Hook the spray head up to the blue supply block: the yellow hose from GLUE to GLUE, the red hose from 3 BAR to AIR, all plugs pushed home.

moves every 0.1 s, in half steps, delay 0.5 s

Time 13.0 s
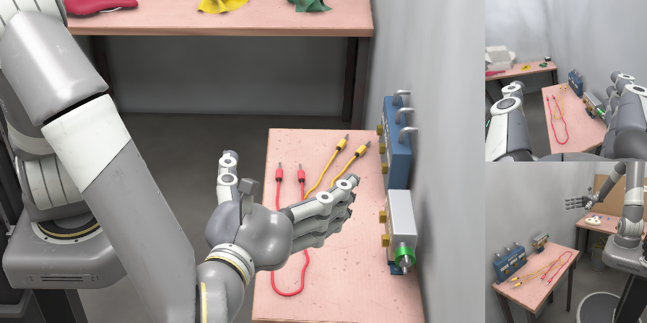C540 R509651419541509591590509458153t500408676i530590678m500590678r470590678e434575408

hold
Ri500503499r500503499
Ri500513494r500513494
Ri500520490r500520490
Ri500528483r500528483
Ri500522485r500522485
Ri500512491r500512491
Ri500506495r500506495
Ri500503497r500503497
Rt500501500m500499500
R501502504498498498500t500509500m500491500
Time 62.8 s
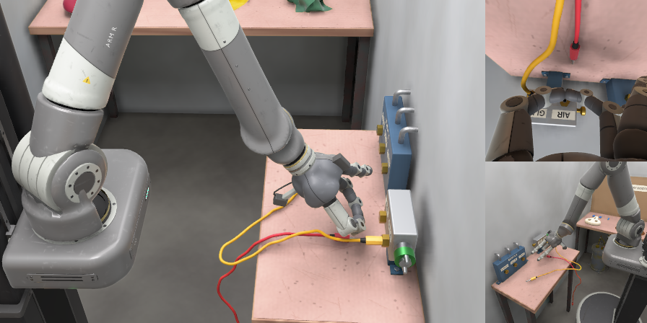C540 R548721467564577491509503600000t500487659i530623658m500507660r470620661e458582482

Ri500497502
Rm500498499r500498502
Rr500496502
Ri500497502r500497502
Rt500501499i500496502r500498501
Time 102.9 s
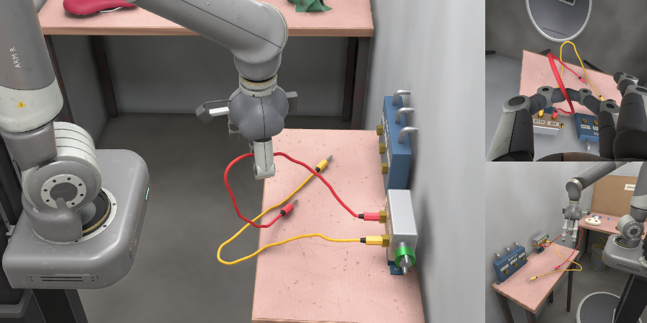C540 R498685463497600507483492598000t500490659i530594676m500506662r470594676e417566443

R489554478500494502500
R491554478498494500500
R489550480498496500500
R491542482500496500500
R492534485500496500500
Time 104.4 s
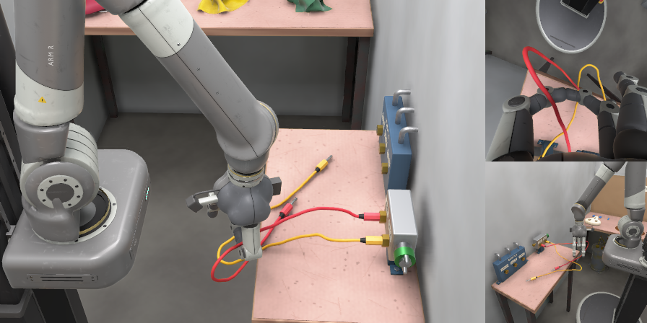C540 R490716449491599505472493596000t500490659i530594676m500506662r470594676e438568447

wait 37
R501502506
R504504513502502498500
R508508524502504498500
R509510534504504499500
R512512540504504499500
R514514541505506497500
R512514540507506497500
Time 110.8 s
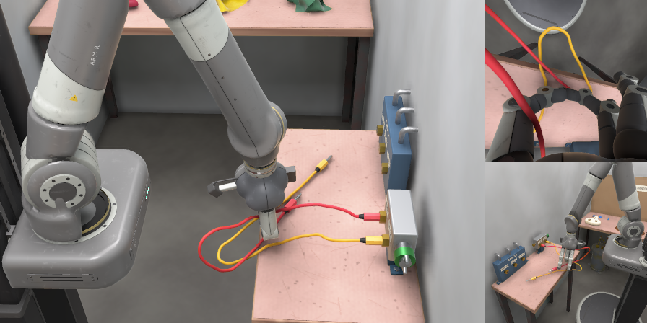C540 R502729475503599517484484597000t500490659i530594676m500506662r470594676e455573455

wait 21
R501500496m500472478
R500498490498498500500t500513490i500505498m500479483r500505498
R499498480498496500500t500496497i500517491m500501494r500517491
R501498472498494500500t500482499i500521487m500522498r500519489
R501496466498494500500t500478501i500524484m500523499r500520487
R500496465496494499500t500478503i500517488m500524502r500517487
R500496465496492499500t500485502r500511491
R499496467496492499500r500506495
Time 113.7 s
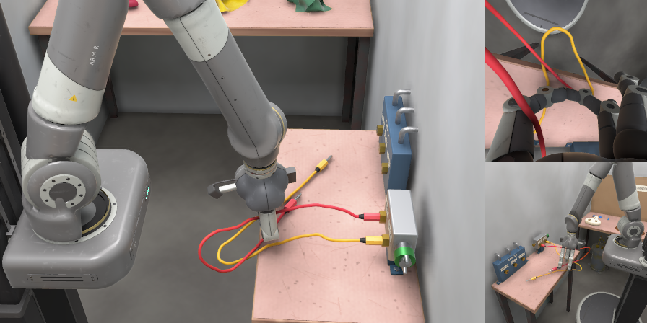C540 R502729473503599516482485597000t500489658i530600674m500506660r470600674e455573454

R500498465496494499500t500496500m500503500
R499496467496494499500
R501490472496494499500t500500499
R502484476498496500500
R503478482498496500500
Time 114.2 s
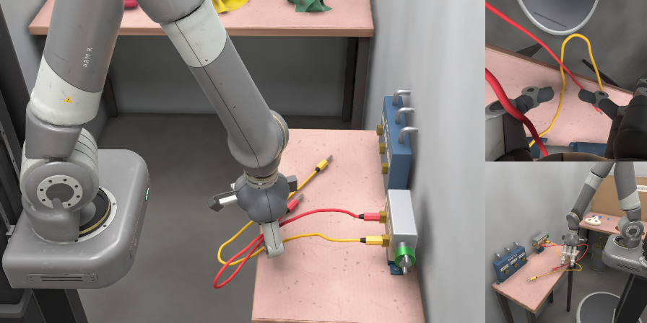C540 R502728463502599513475488596046t500465659i530624657m500533660r470624657e453572451

R504474488496496497500
R505472493496498497500
R503472492496498497500
R503478494
R503488496
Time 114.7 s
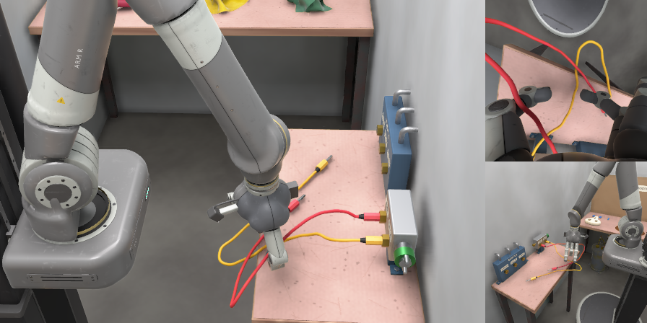C540 R502724456502599511470490595048t500463658i530625657m500534660r470625657e450571449

hold
R500498500
hold
R500500500
hold
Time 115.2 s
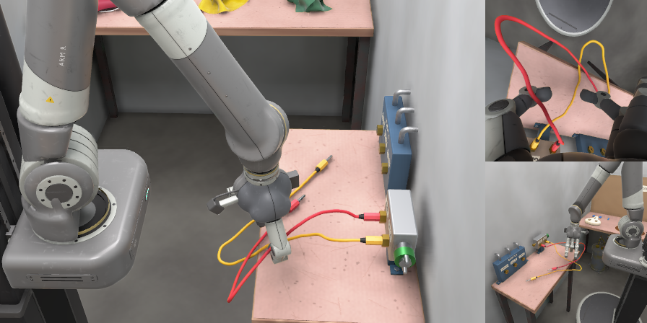C540 R503718454504599509468493595048t500463658i530625657m500534660r470625657e443569448

R502504502
R505518507498498500500
R508534513496498497500t500498503m500505507
R513546522497500495500t500494511m500509516
R514548527497500495500t500487517m500509515
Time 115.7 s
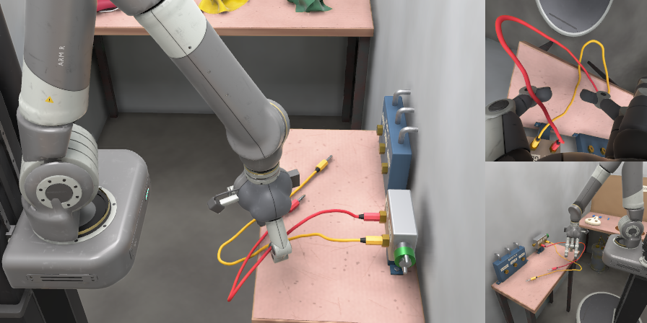C540 R503718454504600509468493595048t500463658i530625657m500534660r470625657e443569448

R511540520497500495500m500509510
R508526515497500495500
R503512509t500498502
R499506504
R500502498500500500500
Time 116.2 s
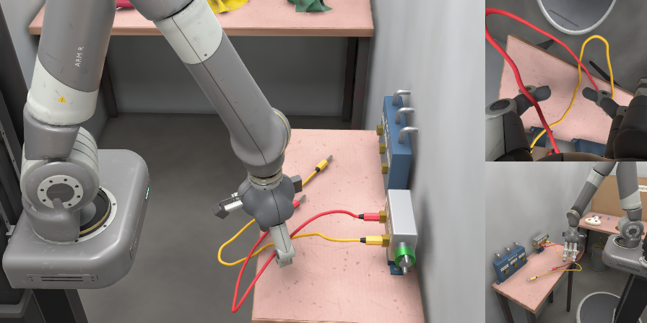C540 R506728459506600506468496595064t500457668i530625657m500544674r470625657e453572452

R503500494t500500499
R503498492
R502498490
R505494485
R505488481
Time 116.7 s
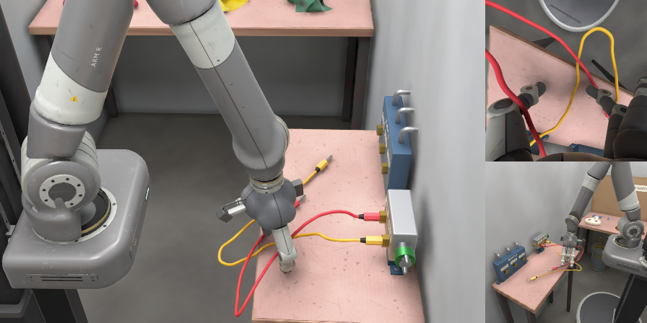C540 R507732461508600505468498595077t500449676i530625657m500549678r470625657e458574454

R507472483503500496500
R506456487505500495500
R503444494507500493500
R504440503507500493500
R504444513508502491500
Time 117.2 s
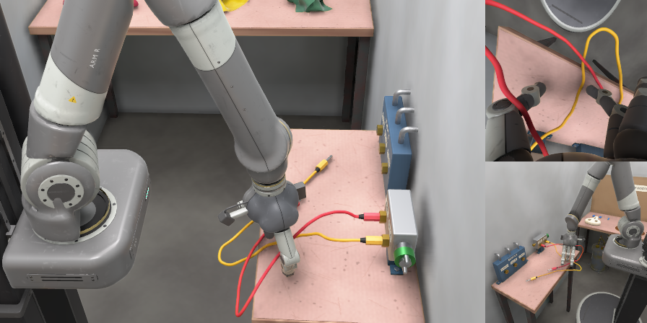C540 R508730457508600505468498595077t500450675i530625657m500549678r470625657e457574452

R503454519508502491500
R502474514505500495500
hold
R500500500
hold
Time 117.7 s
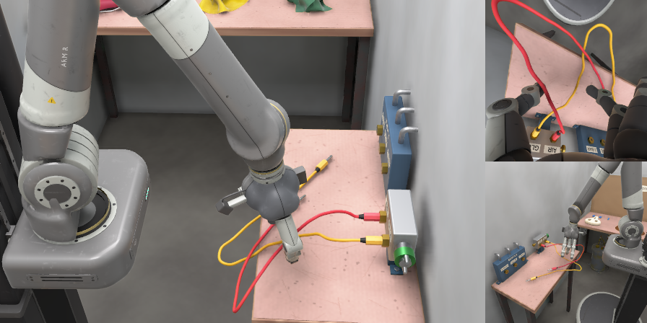C540 R510715457515598511468494595077t500449675i530625657m500549678r470625657e440568447

hold
hold
hold
R500486498498500500500
R502472498496500497500t500506495m500496498
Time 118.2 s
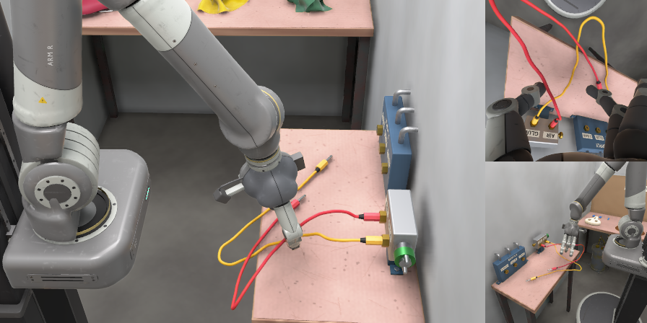C540 R510712459517598513468493594077t500449675i530625657m500549678r470625657e436567447

R503462509499496496500t500507493m500490488
R502462523503494494500t500506493m500493493
R507470542505492493500t500505492m500495492
R507480558507492493500t500503499i500499501m500497501r500499501
R508494566505492493500t500507499i500496503m500489499r500494505
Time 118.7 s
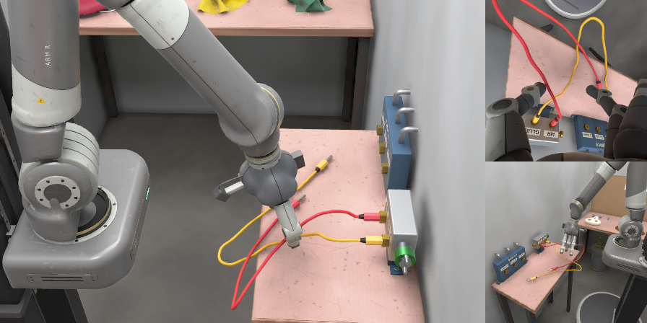C540 R510709459518598512468495594074t500451674i530625657m500548678r470625657e433567446

R508506562503492492500t500501498i500500499m500500498r500501500
R506506539503494494500t500501501i500499501m500496497r500499501
Rt500496501i500503498m500505498r500503497
Rt500499500m500501500r500501499
Rt500499497m500504499r500502499
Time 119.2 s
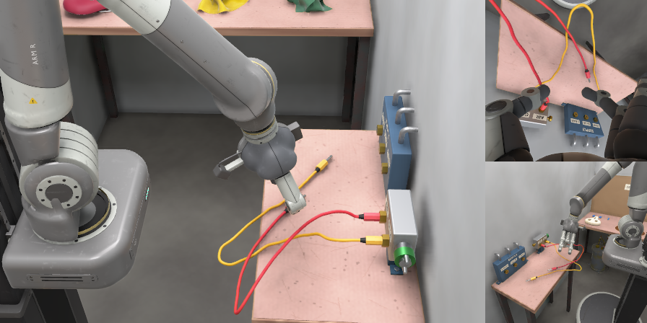C540 R512702471524596517461493592054t500460667i530623658m500536669r470623658e427566447

hold
Rt500501496m500498494
R500504502498498498500t500511494m500489494
R501508506494496497500m500488495
R502514512487494494500t500509496m500490498
